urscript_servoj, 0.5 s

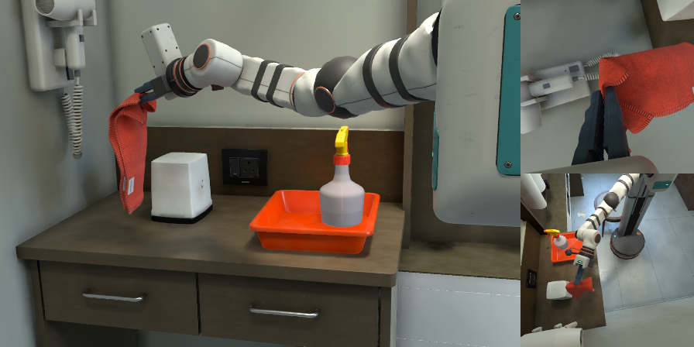R joints 59 45 30 -136 28 58, 652 -572 1072, 84 -43 -32, -34 1 -94, 5. Torso joints 765. Camera 130 547 1204, 25 -94 -23, -97 -25 -3
servoj([1.0379, 0.7846, 0.5293, -2.3817, 0.4808, 1.0144])
rq_move(241)
set_torso([0.765])

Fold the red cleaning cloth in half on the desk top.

servoj([1.0438, 0.7878, 0.5391, -2.3912, 0.4917, 1.0249])
rq_move(255)
set_torso([0.714])
